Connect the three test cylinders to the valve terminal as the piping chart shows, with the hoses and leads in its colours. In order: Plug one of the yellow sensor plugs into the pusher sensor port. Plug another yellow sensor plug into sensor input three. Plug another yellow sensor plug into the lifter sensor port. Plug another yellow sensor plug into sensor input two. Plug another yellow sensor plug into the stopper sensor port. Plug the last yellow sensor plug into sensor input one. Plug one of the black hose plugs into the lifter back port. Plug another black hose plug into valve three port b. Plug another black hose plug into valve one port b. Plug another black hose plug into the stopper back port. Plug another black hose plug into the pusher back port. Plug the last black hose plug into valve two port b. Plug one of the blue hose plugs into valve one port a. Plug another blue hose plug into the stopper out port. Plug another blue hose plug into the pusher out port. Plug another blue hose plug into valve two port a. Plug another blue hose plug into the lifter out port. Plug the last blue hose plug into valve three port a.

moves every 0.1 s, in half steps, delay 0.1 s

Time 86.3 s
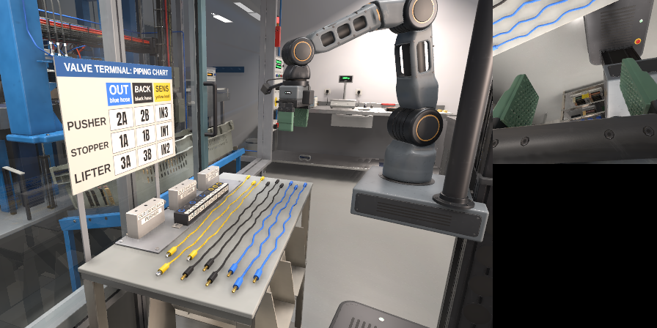C515 R534529469500600500552500585094e613450484

hold
B500500498
B499500492
B497500483
B496500475
B495500467
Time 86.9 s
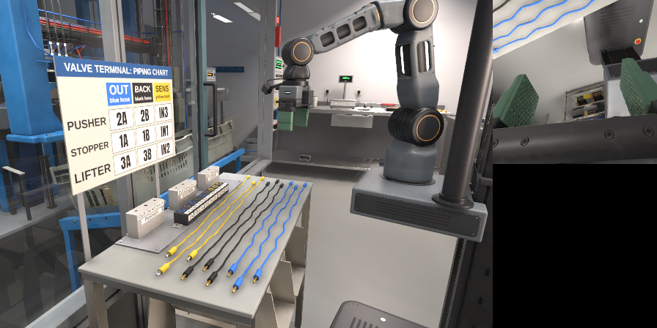C515 R535529473500600500556500583094e614450485

R499500502 B494500460
B492500453
B491500447
B491501441
B490501436
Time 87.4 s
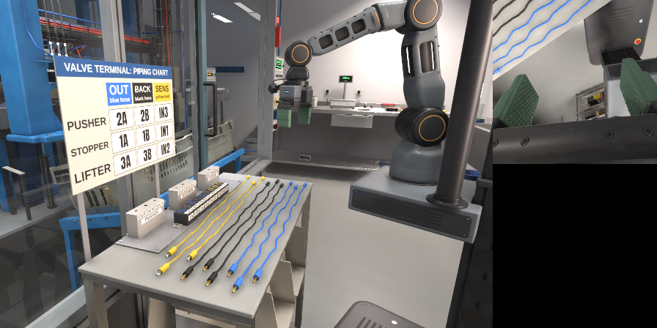C515 R539529490500600500570500571094e619450487

R501500503 B489501432
B488501427
B488501424
B487501421
B487501419
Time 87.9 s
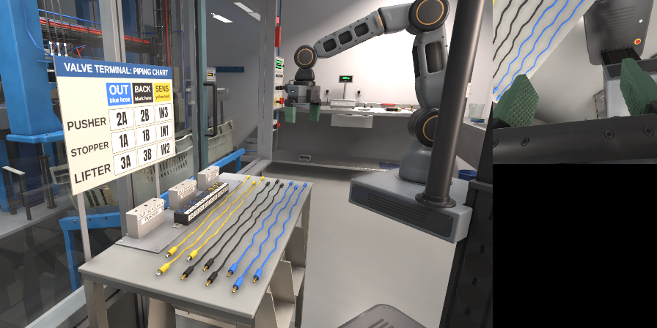C515 R551529515500600500587500549094e627450489

B487501418
B487501418
B487501418
B487501419
B488501422
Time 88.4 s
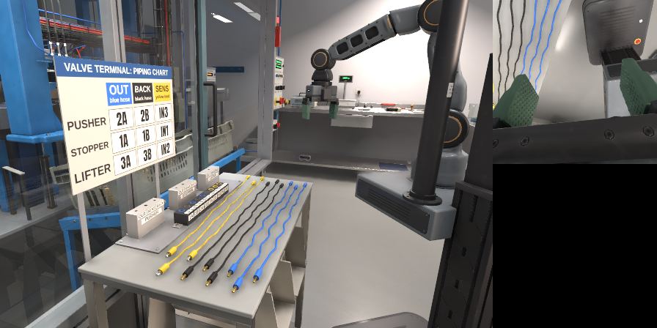C515 R572529536500600500598500519094e636450488

B488501425
B488501428
B489501433
B490501438
B491501444
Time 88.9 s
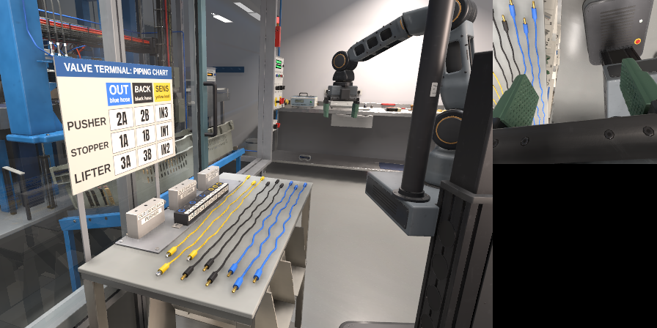C515 R595529548500600500600500493094e643450485

B492501450
B493501457
R498500499 B494501463
B496501471
B497501479
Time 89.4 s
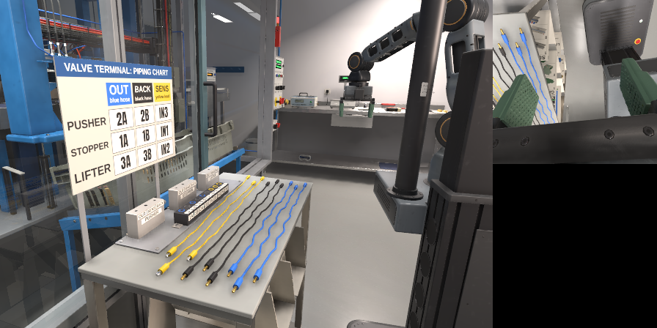C515 R609529552500600500597500477094e647450483

B498501486
R498500499
B494501503
B482500512
B469500523
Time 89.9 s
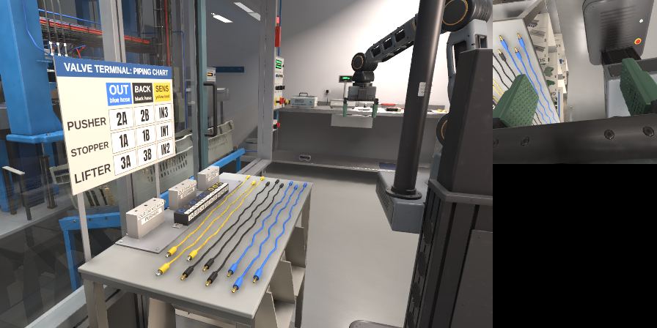C515 R610529550500600499597500475094e647450479

B458499533
B449498539
B443498542
R499498497 B439497543
B438497544
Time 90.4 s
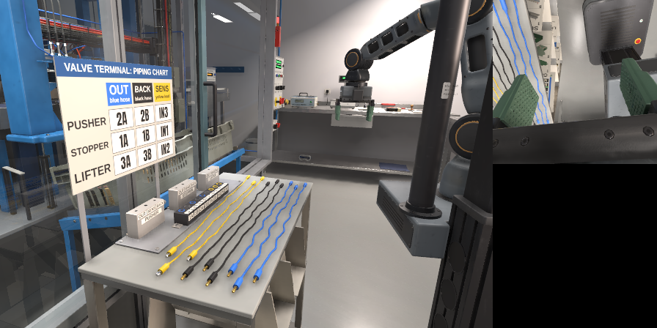C515 R591529515500600500599500488094e638450451

B441497541
B448498535
B457498529
B468499521
B480499512
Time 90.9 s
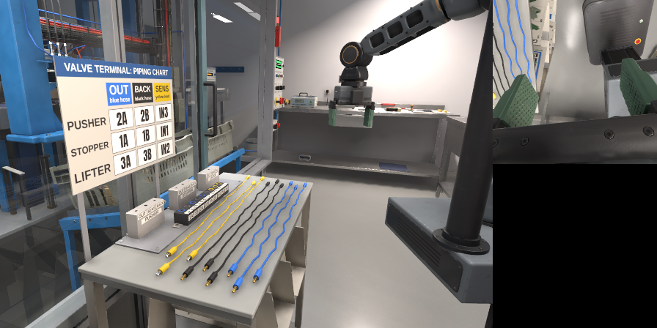C515 R578529481500600500600500501094e633450423

R503502503 B492499505
B501499505
B506499511
B509499521
B511499531
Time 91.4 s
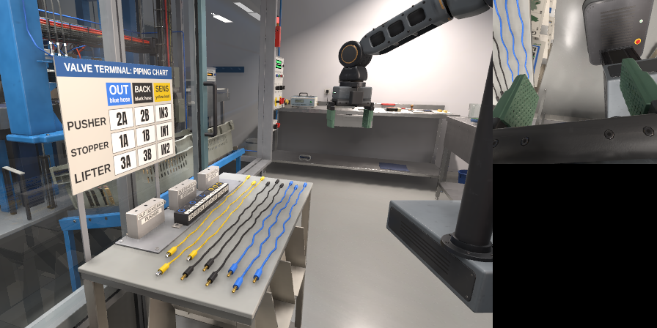C515 R575529479500600500600500505094e632450423

R498500499 B514500540
B517500548
B520500554
B522500560
B524501567
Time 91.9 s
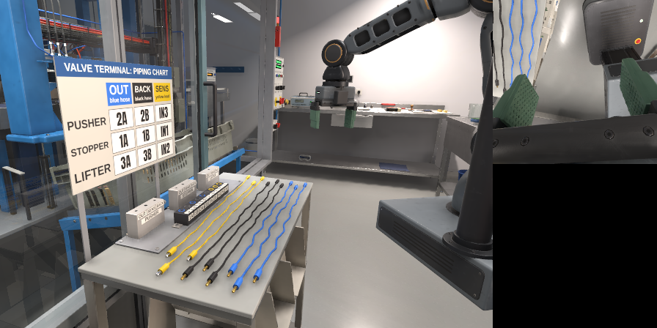C515 R560529475500600500597500523094e626450430

B525501573
R498500499 B527501577
B528502581
B529502585
B530502586
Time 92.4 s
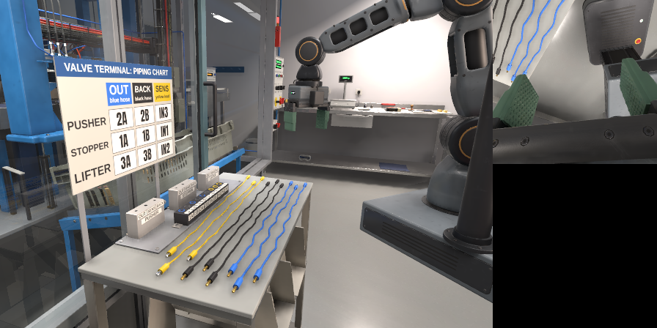C515 R539529462500600500587500549094e614450438

B530502585
B530503586
B530503584
B529503581
B528502576
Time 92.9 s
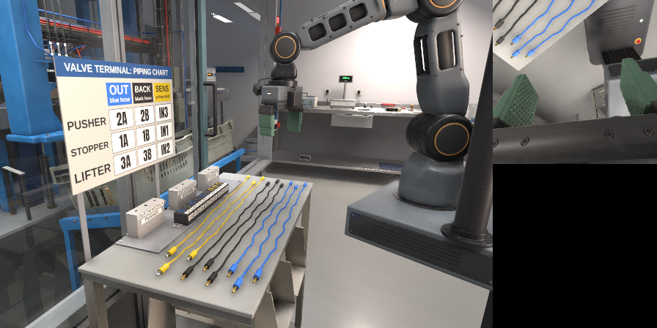C515 R520529443500600500568500574094e600450443

B527502573
B525502568
B523502563
B520502556
B518502549
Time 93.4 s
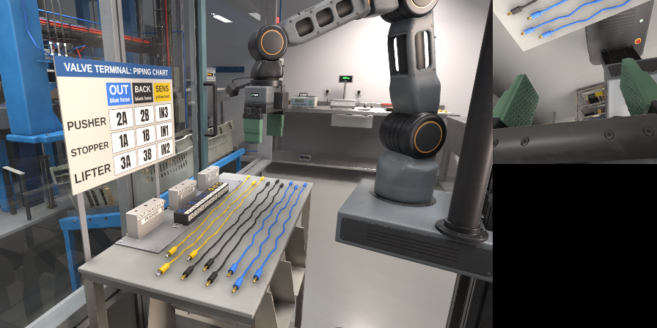C515 R511529423500600500547500588094e588450444

B516501541
R499500502 B513501532
B509501525
B506501518
R501498503 B504501509
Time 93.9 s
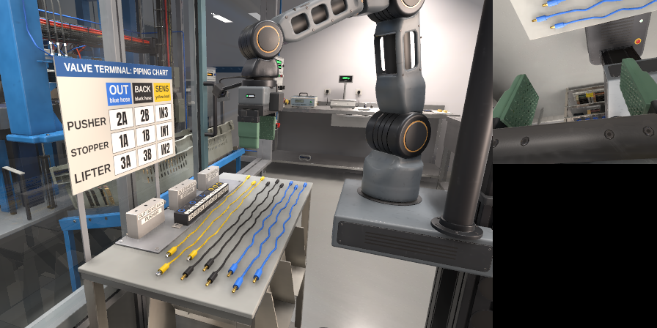C515 R508529414500600500536500593094e582450443

hold
hold
hold
hold
hold
R494496526500500500460 B500500500
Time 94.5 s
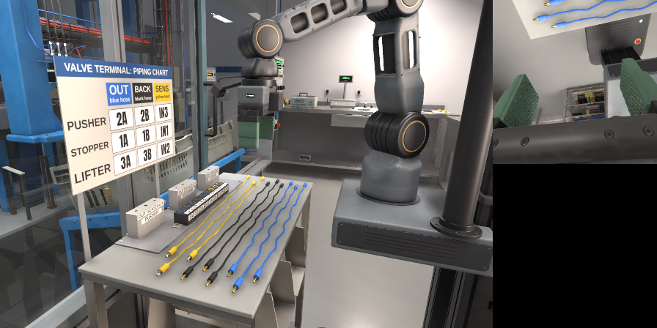C515 R507529414500600500536500593094e581450443

R488494556500500500460
R482492579500498500460
R479490593
R476488598502500501460
R477488601502500501460
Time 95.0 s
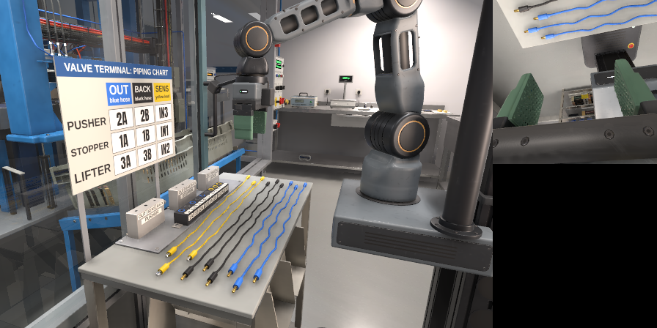C515 R503527432500600499535500594072e582450447

R477488601500498500460
R477488601500498500460
R477488601
R477488601502498501500
R476490600
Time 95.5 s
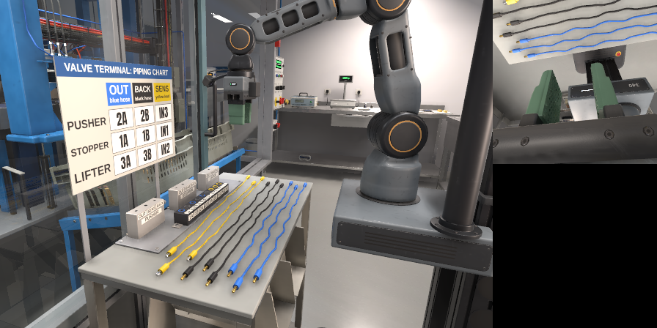C515 R497523460500600499534501594027e577451452

R476490598
R480490585
R486492566
R492496536503498499500
hold
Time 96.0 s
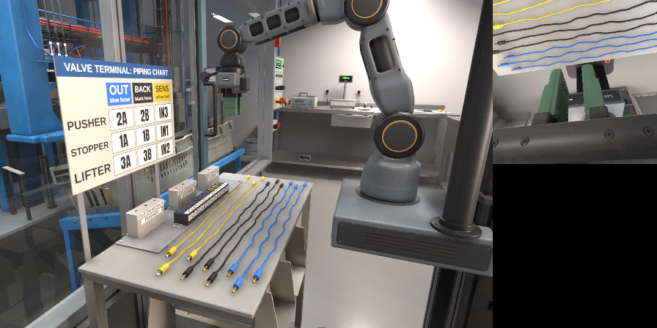C515 R491521482500600499533501594019e570454457

hold
hold
R494500493499508497500
R489502485497514492500
R485502479495520487500
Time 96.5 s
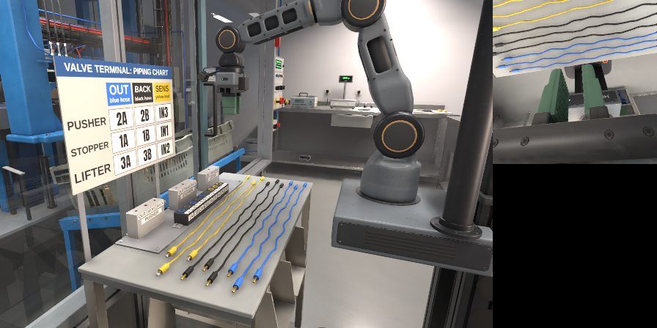C515 R490521481502600499536500593019e568454457

R482502475493524486500
R481502473491528485500
R479504472490530483500
R478504469488530482500
R478504469487530484500
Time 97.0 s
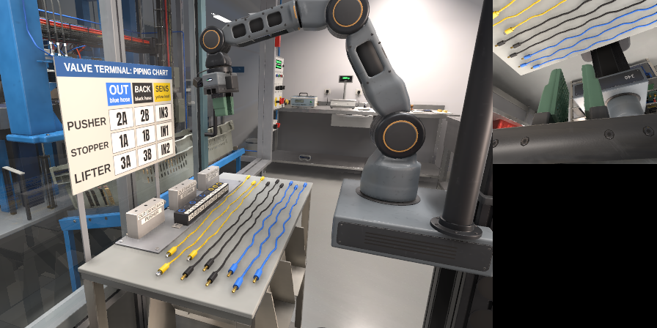C515 R485521474515598489558500581019e557460458

R480504470486530486500
R479504472486530488500
R479504472486530488500
R482502471484530487500
R482504471483530489500
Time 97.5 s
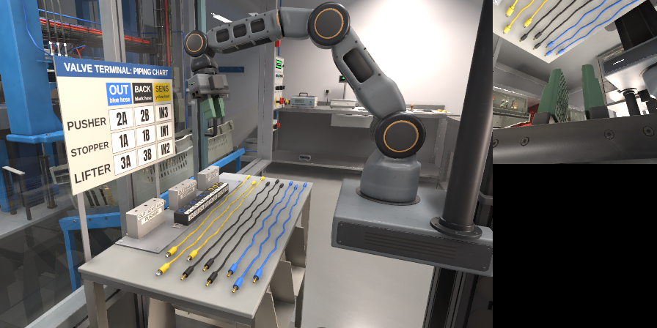C515 R480522466523593471579500561019e549466460

R481504473482532490500
R482504471482532492500
R482504471482530492500
R482504471482530492500
R482504471481530494500
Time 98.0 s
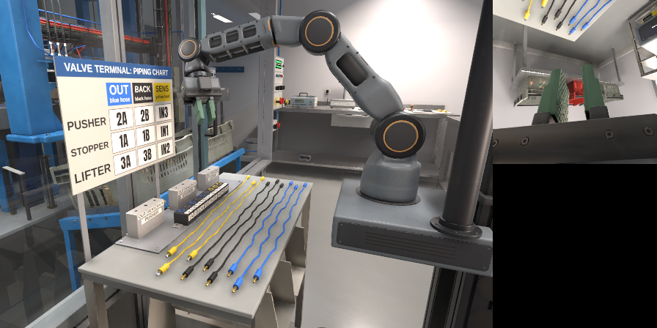C515 R474523457519584450594500535019e546469462

R484504472480530496500
R484504472480530496500
R482504471479530498500
R484504470480530500500
R484504470480532500500
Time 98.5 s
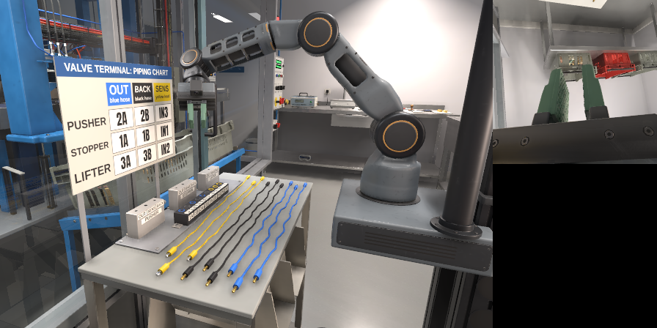C515 R470525449505572431600500507019e547468462

R484502470480532500500
R484504472480530502500
R484504470481528505500
R487504473483526504500
R490504478486524503500
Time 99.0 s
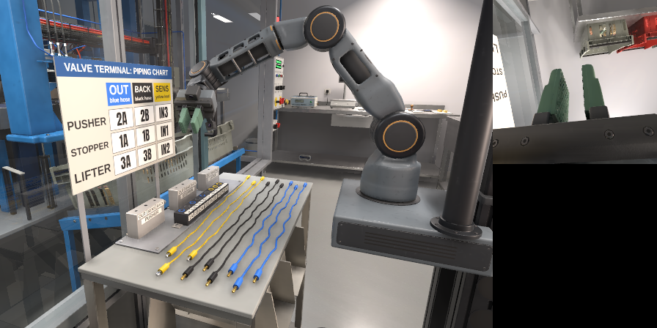C515 R465526441482558421598500478019e550465460

R492502484490518504500
R495500487492512503500
hold
hold
hold
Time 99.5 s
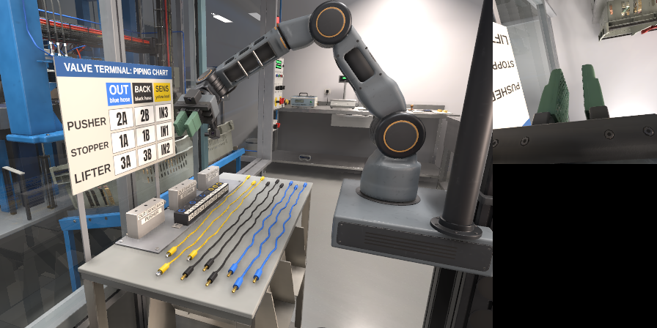C515 R464526437471552419594500467019e552463459

R500502500
R500510500e500510500
R500520500e500520500
R500528500e500530500
R500536500e500538500
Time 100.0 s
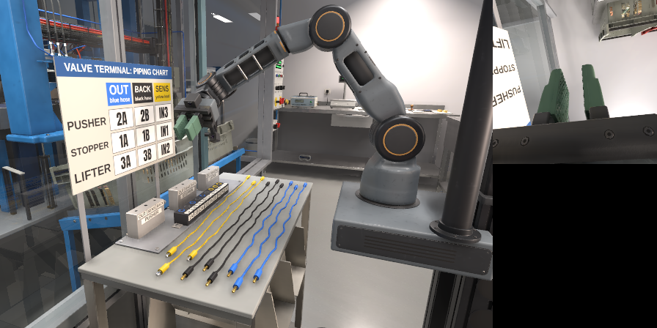C515 R464530437471552419594500467019e552467459

R500546500e497544501
R500554500e496544500
R500548500e497542501
R500540500e500540500
R500538500e500540500
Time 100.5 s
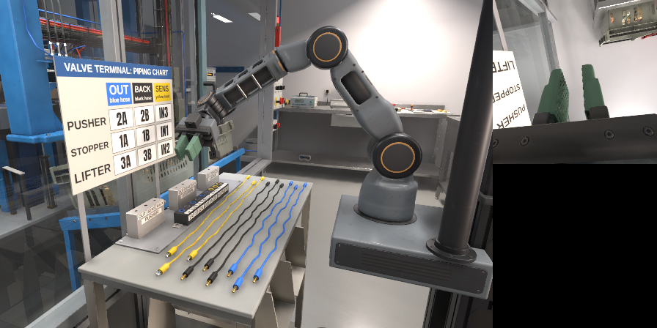C515 R464543437471552419594500467019e551479460

R499540502e500540500
R499538502e500540500
R500540500e500540500
R500540500e500540500
R500540500e500540500
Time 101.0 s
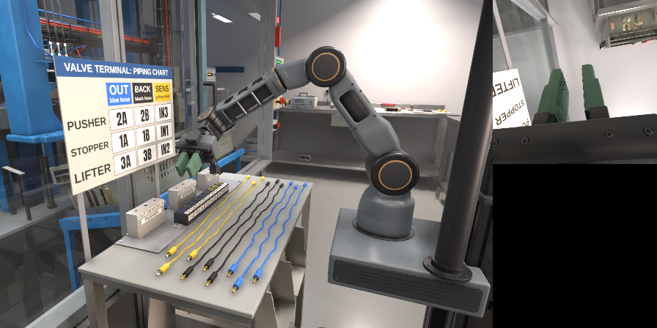C515 R464554437471552419594500467019e551490460

R500538500e502540501
R500540500e502540501
R500542500e500540500
R500538500e500538500
R500536500e502538501
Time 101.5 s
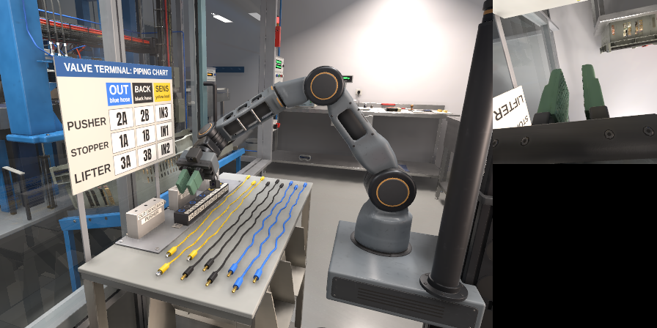C515 R464565437471552419594500467019e551501460

R502540501e500540500
R500540500e502540501
R500540500e500540500
R500538500e500540500
R500540500e500540500
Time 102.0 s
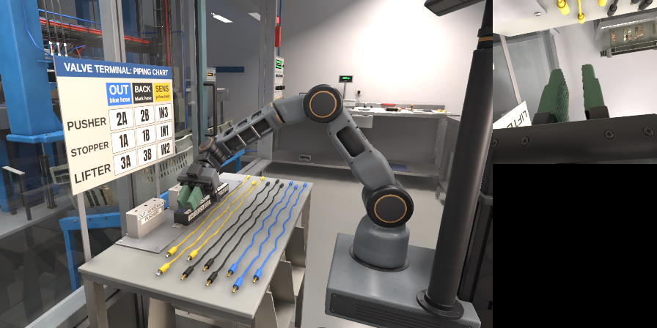C515 R464576437471552419594500467019e551512460

R500536500e503538499
R500528500e504536500
R500516500e504526500
R500506500
hold
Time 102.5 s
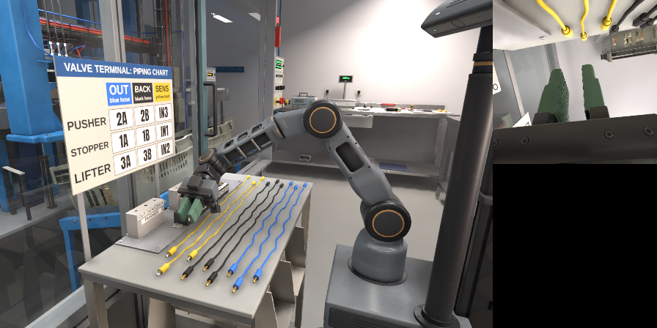C515 R464583437471552419594500467019e552520459

hold
hold
hold
R492518492500498500500
R484534482498496499500
R480544474498496499500
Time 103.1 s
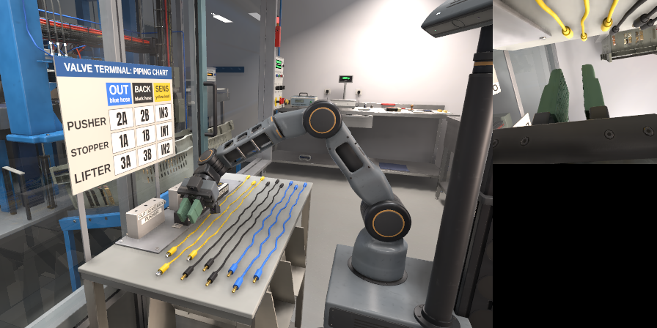C515 R463585436472552419595500468019e549522459

R483542469500496500500
R486534470
R490524472
R492512473
R492506473
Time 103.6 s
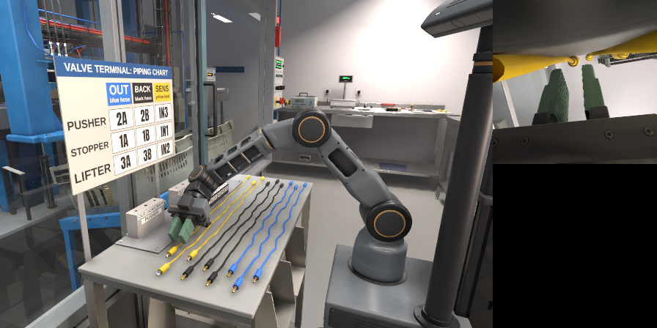C515 R459594428474552418595499470019e543526457

R494504478
R494504484
R495504491
R500506496
R501506498
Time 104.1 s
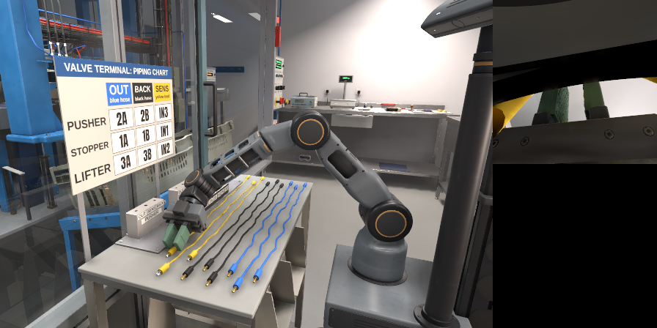C515 R457595424474552418595500470019e542527455

R500506500
hold
R500504500500500500481
hold
hold
hold
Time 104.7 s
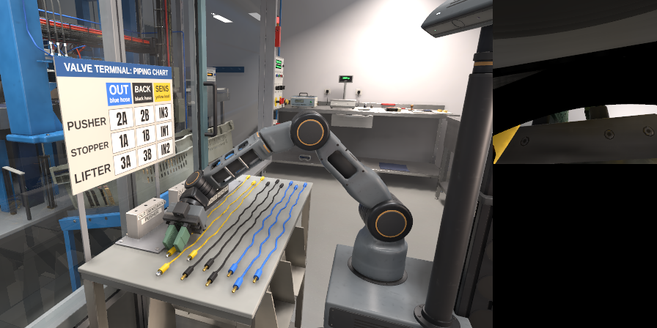C515 R457596424474551418595500469012e542527455

hold
hold
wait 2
R506488502505498498500
R508472506513496495500
R513456510520492493500
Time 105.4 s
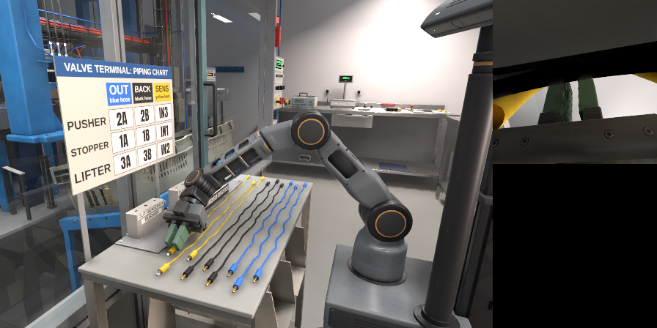C515 R458593424476555420596500471011e544526455

R518450514525484493500
R518446518528476494500
R519446523533470494500
R518448525535468495500
R519450523533466499500
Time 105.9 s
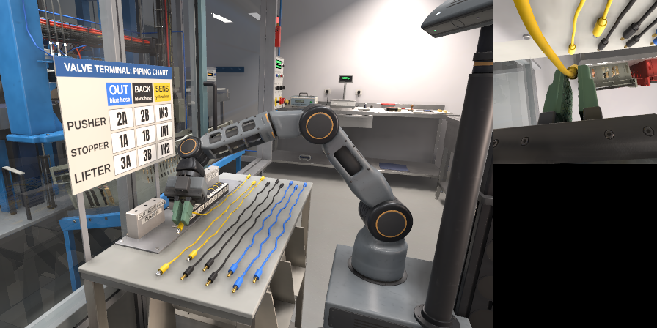C515 R463579430496577436600500493011e547523453

R515456521530466500500
R513458521530466502500
R509462521531464504500
R507464520532464507500
R503470519529466508500
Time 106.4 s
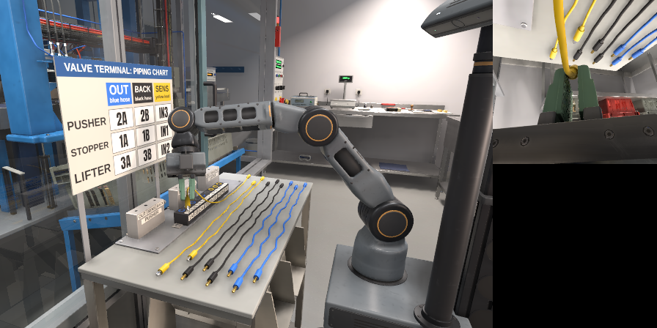C515 R466567435510592462596500527011e545524451

R499470519528466510500
R494472519530466512500
R490476520529466514500
R486478518528466516500
R482482518527468518500
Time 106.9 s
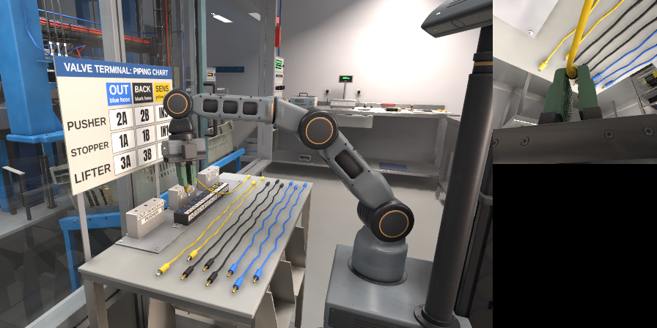C515 R464560441506599491583500556011e544525447

R477484519526468520500
R472486521526466522500
R466488520522468524500
R462492519522468526500
R453498519521468528500
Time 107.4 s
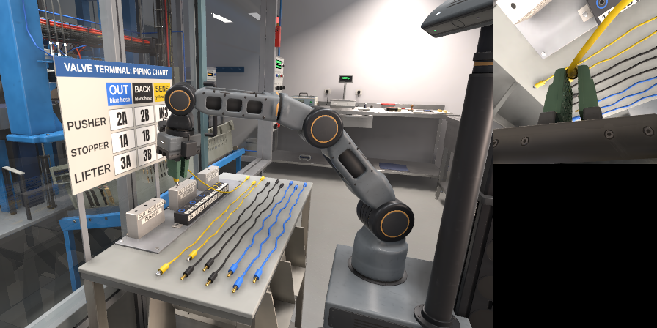C515 R455557446483598513561500579011e547523445

R444502520519468527500
R432510524516468528500
R425520523514468530500
R441538517510476524500
R461554510505486515500
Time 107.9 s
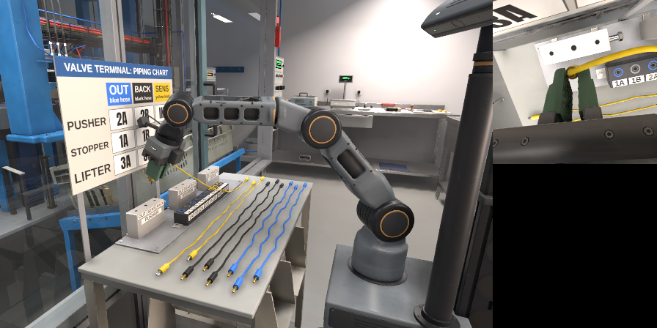C515 R438561452455588518536500593011e545524446

R481554505501494507500
R495546502
R500534500
R500524500
R502514501500500500500
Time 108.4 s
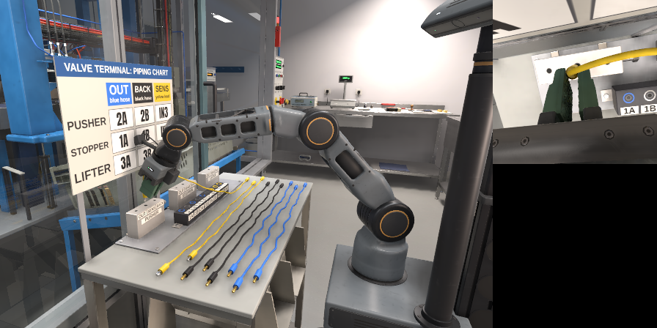C515 R436572452452586517534500594011e544525447

hold
hold
hold
hold
R497506501
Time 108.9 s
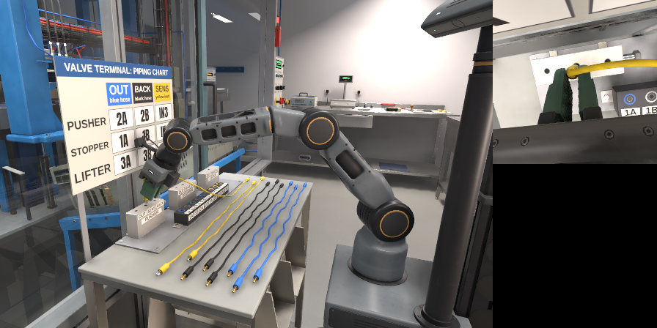C515 R436573452452586517534500594011e544525447

R497512503
R497514503
R499514502
hold
hold
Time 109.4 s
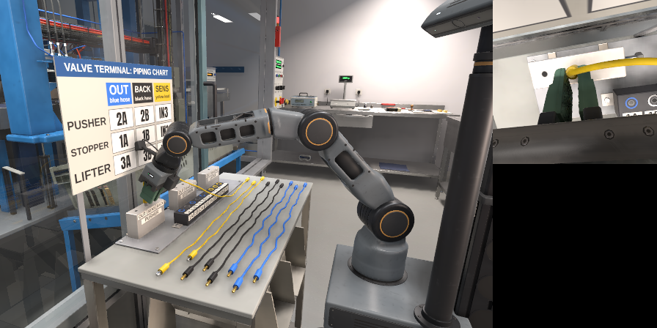C515 R436575453452586517534500594011e544525447

hold
R500516500
R500524500
R500530500
R500536500
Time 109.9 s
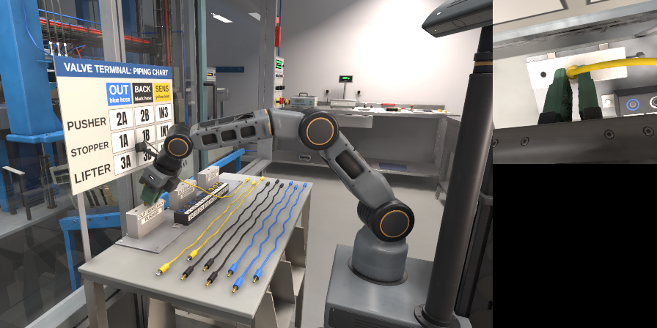C515 R436577452450585517534501594011e544525447

R497532501500500496500
hold
R500512500
R500500500
R500498500
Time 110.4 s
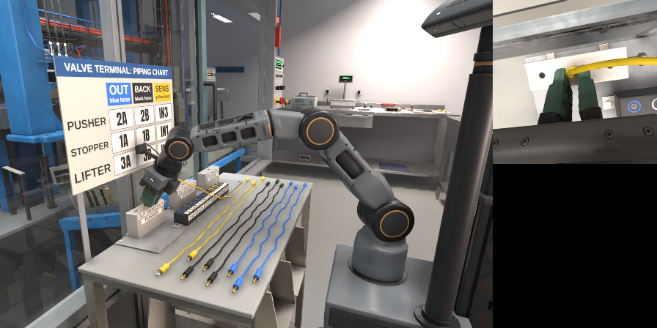C515 R436578453451586517534500594011e544525447

hold
hold
R500498500500500500510
R500498500500500500508
hold
hold
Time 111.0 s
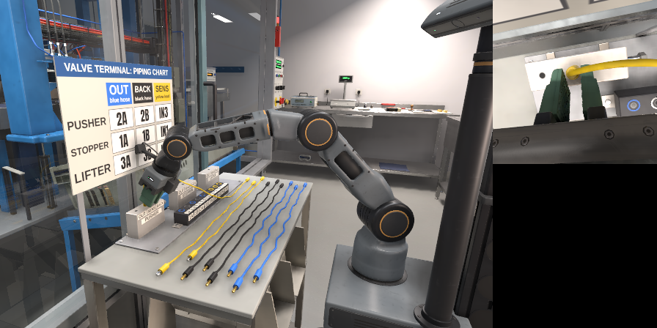C515 R436577452452586517534500594019e544525447

R504494500
R512482496
R526466494500498496500
R542450493498492490500
R556438500494486484500
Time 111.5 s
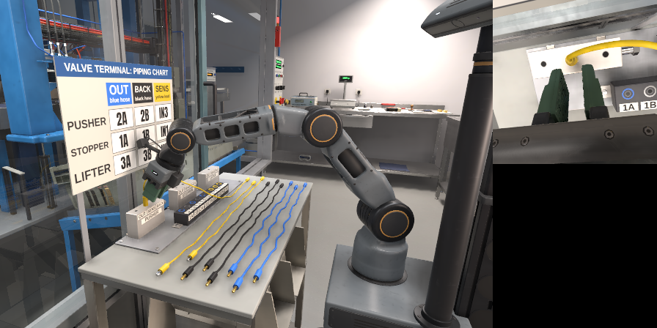C515 R441570451454588515531500595019e548522447

R572434508493480475500
R578438520493474469500
R579448535493472465500
R573460548494470463500
R569470559498468464500
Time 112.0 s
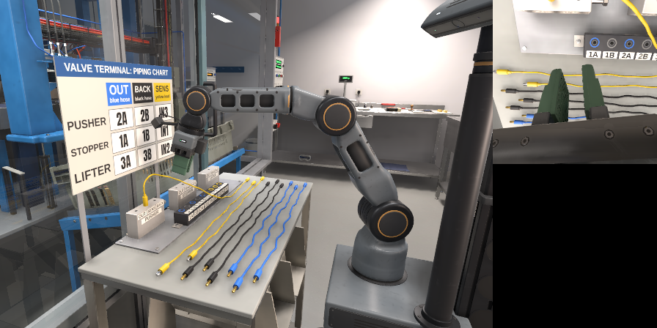C515 R461555458478598502508500600019e556517451

R564480570499466465500
R561488577502466464500
R557494587506466466500
R553498591508464466500
R551502595508464466500
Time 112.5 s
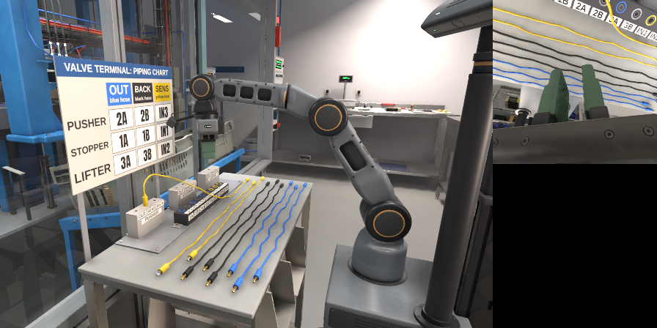C515 R477551480509600503475500597019e553519459

R548508598511464468500
R547512602512464470500
R544514603514466471500
R543520605518466473500
R539524603520464474500
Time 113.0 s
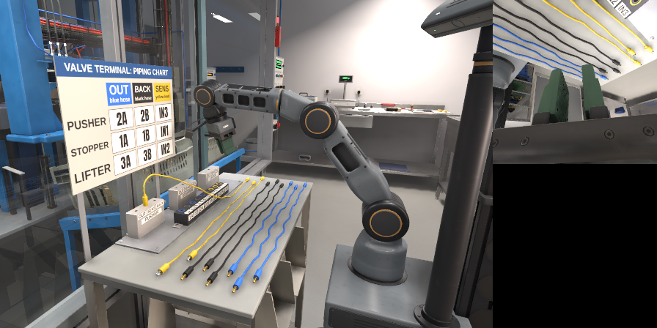C515 R490555507532592521444500583019e552521466

R538528602522464474500
R534534601523464475500
R529538597525464476500
R524544592526464478500
R518552588528464479500
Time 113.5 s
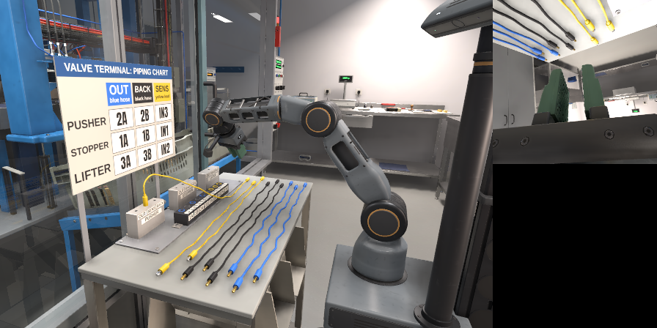C515 R498565534539577551420501560019e554521470

R514558582529464482500
R508562570528466486500
R506558559527470487500
R501552546522474490500
R498542532518480494500
